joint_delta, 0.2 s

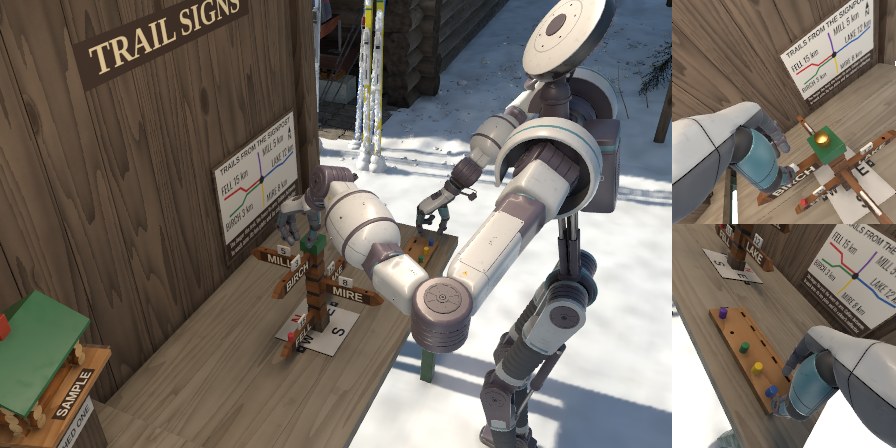R joints 62 72 -99 130 12 -40 61, 413 -229 78, 0 0 -100, 87 50 0, 25, tips 21 25 153, 22 87 155, 8 54 93. L joints 44 76 -28 123 62 -69 35, 588 382 391, 2 -1 -100, -99 12 -2, 25, tips 21 -35 153, 30 -80 154, 6 -81 154. Torso joints 553. Base. Camera -111 1559 1347, 38 -74 -56, -90 -43 -3

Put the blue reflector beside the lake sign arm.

R500500500500501500500495t500501500i500500501m500501500 L530490506534555476439499t500500500i500500500m500500500 B500500500
